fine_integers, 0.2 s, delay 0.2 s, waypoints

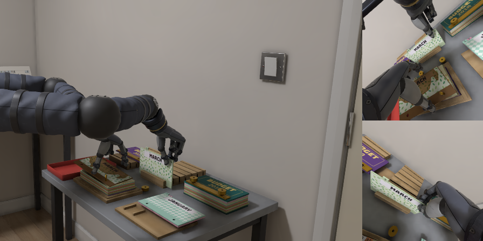R 674 -132 95, 3 4 -100, 98 19 3, 0, tips 14 41 124, 22 53 125, 5 54 125, -10 43 56, -22 42 51. L 499 -70 80, -1 8 -100, -95 -30 -1, 96, tips 15 12 123, 24 -105 124, 6 -106 125, -10 -41 66, -21 -39 60. Base. Camera 104 -1150 482, 50 84 -21, 86 -51 4
67382,-13193,9489,-19942,-24226,-705,0,1448,4076,12381,2242,5326,12495,549,5350,12474,-1026,4304,5589,-2195,4198,5058,49882,-7025,8014,-24914,18186,877,9600,1477,1191,12307,2385,-10546,12410,649,-10639,12543,-987,-4053,6572,-2140,-3886,5954,0,0,0

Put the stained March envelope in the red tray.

67258,-13133,9429,-19989,-24293,-639,0,1667,6093,11551,2071,4199,12018,520,4535,12066,-1062,4256,5554,-2140,4153,5140,49891,-8192,7414,-25125,17237,1570,9600,1484,1204,12330,2381,-10567,12403,644,-10660,12540,-989,-4060,6582,-2117,-3878,5950,4,0,-8
